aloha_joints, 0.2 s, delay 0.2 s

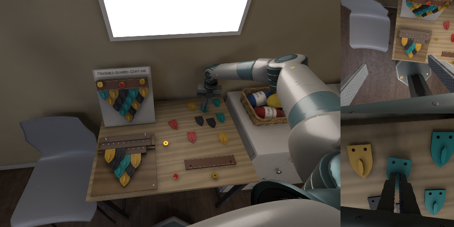R joints 74 45 -108 61 -86 59 -136, 668 -472 27, 0 0 -100, -46 -89 0, 9. L joints 143 20 -124 71 -42 98 -141, 611 168 690, 0 0 -100, 0 -100 0, 128. Torso joints 828. Base. Head -21 50. Camera 129 -30 768, 59 -23 -77, -37 -93 0
[2.490, 0.349, -2.162, 1.234, -0.725, 1.712, -2.460, 1.00, 1.288, 0.787, -1.889, 1.062, -1.497, 1.023, -2.379, 0.07, 0.828, 0.000, 0.000, 0.000, -0.375, 0.873]

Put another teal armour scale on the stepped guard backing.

[2.490, 0.351, -2.163, 1.237, -0.725, 1.709, -2.459, 1.00, 1.437, 0.843, -1.941, 1.363, -1.569, 1.091, -2.153, 0.00, 0.829, 0.000, 0.000, 0.000, -0.375, 0.872]
